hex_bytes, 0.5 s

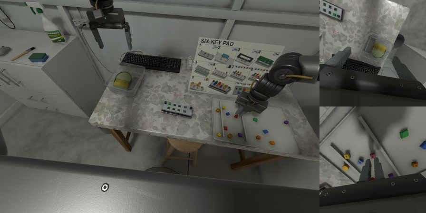R 418 551 331, 0 100 0, 83 0 -56, 9. L -181 277 487, 0 100 0, -100 0 10, 110. Base. Camera 602, 0 83 56, 100 0 0

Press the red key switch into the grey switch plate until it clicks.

7FC8048E4800800800E95800800800800800800000800800800
